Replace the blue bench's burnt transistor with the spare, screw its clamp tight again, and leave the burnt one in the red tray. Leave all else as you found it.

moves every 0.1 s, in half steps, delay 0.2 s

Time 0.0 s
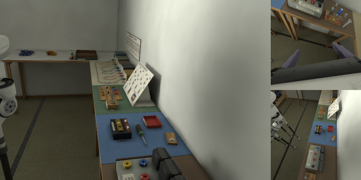C521 R407616346568573509553460425110e333647381

hold
R500494500
R500480500e500480500
R500464500e500464500
R500452500e500454500
R500452500e500454498
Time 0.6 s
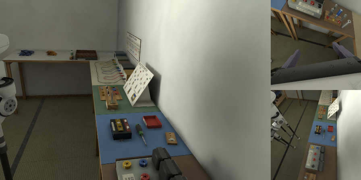C521 R407612346568573509553460425110e333643381

R500458500e500458500
R500472500e500470504
hold
hold
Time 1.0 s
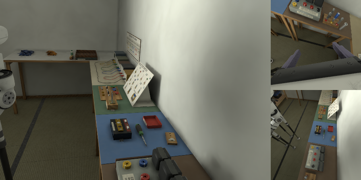C521 R407603346568573509553460425110e333635381

hold
hold
hold
B502500500
B510500500
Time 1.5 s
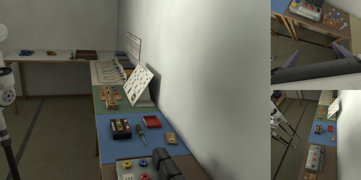C521 R407603346568573509553460425110e333634381

B523500500
B537500500
B549500499
B557500499
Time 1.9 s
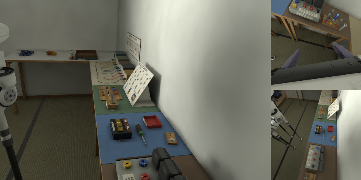C521 R413602346568572509553460425110e342634383

B562500499
B562500500
B559500500
B551500500
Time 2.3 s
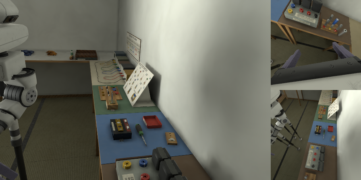C521 R437603350568572509553460425110e367634386

B541500499
B528500499
B514500500
hold
